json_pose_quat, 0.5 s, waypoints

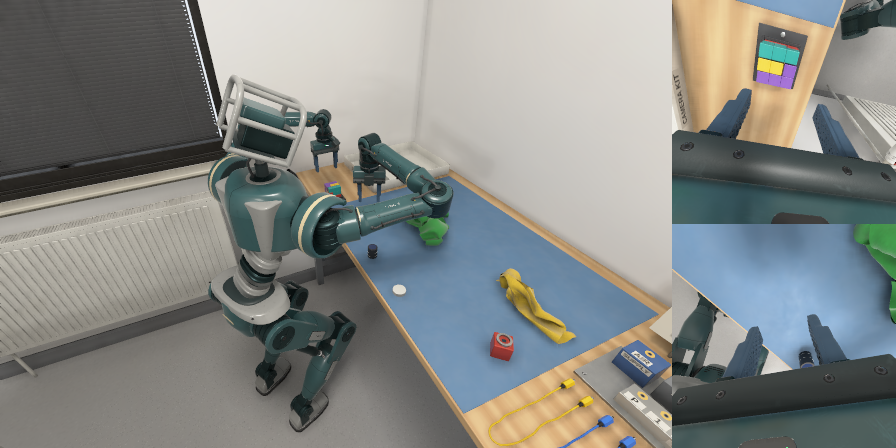R 368 -134 145, 1 0 -100, 57 -82 0, 53. L 459 164 146, 0 0 -100, -90 44 -1, 73. Base. Camera -459 -746 777, 59 56 -59, 66 -75 -5
{"right": {"position": [0.368, -0.134, 0.145], "rotation": [0.001, 0.953, 0.301, 0.005], "gripper": 0.053}, "left": {"position": [0.459, 0.164, 0.146], "rotation": [0.001, -0.527, 0.850, -0.003], "gripper": 0.073}, "base": [0.000, 0.000, 0.000]}

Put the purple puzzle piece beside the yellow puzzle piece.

{"right": {"position": [0.368, -0.134, 0.144]}, "left": {"position": [0.451, 0.166, 0.154], "rotation": [0.000, -0.527, 0.850, -0.001]}}
